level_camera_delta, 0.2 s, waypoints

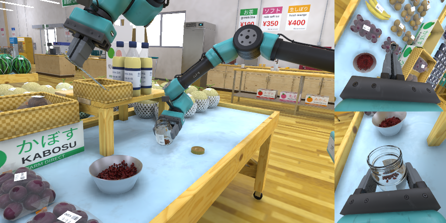R 1 314 876, -40 50 -77, -89 -1 46, 69. L -205 21 523, -39 84 -36, -92 -33 22, 3. Camera 403, 1 25 97, 100 -4 0

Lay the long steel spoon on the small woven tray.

R530504539490504506490 L503483537507490499498
